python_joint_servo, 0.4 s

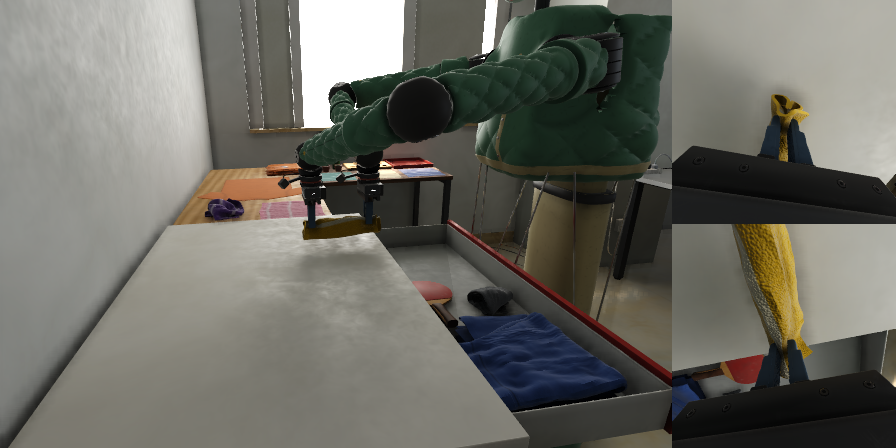R joints 83 30 -109 120 72 -73 92, 566 -3 893, 0 0 -100, 3 -100 0, 12. L joints 82 26 -104 98 79 -74 75, 745 0 893, 1 0 -100, 2 -100 0, 11. Torso joints 783. Base. Camera 841 1187 1285, -14 -94 -32, -99 15 -2
right.servo_j([1.446, 0.520, -1.911, 2.093, 1.257, -1.280, 1.614])
right.gripper.move(0.012)
left.servo_j([1.426, 0.457, -1.807, 1.707, 1.375, -1.293, 1.312])
left.gripper.move(0.011)
torso.move(0.783)
base.move(0.000, 0.000, 0.000)

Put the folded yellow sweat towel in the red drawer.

right.servo_j([1.444, 0.519, -1.909, 2.097, 1.259, -1.282, 1.640])
right.gripper.move(0.006)
left.servo_j([1.427, 0.457, -1.808, 1.714, 1.374, -1.293, 1.301])
left.gripper.move(0.006)
